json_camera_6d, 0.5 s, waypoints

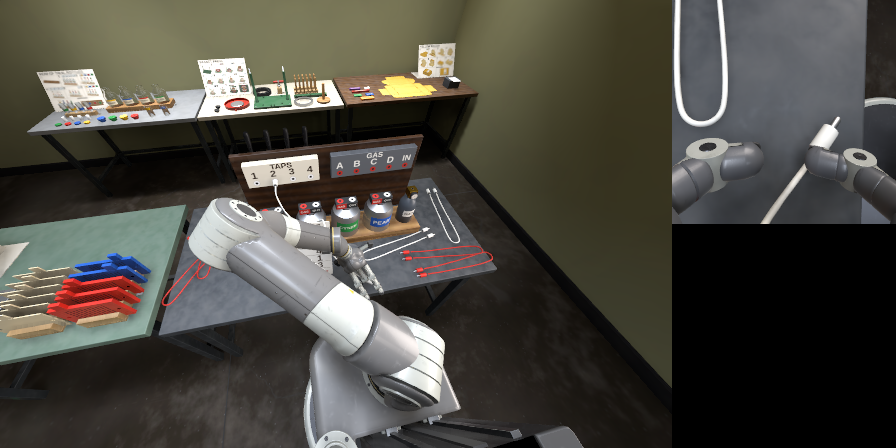R 120 187 945, 50 48 73, 25 72 -64, 29, tips 0 -27 157, 30 125 157, 0 25 160, -30 125 157. Base. Camera 1668, 0 -64 -77
{"arm": {"position": [0.120, 0.187, 0.945], "rotation": [0.832, -0.499, -0.241, 0.248, 0.724, -0.644], "gripper": 0.029, "thumb": [0.000, -0.027, 0.157], "index": [0.030, 0.125, 0.157], "middle": [0.000, 0.025, 0.160], "ring": [-0.030, 0.125, 0.157]}, "base": [0.000, 0.000, 0.000]}

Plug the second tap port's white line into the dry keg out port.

{"arm": {"position": [0.109, 0.213, 0.923], "rotation": [0.868, -0.302, -0.394, -0.041, 0.747, -0.663], "gripper": 0.029, "thumb": [0.000, -0.027, 0.158], "index": [0.030, 0.124, 0.158], "middle": [0.000, 0.025, 0.160], "ring": [-0.030, 0.125, 0.157]}, "base": [0.000, 0.000, 0.000]}
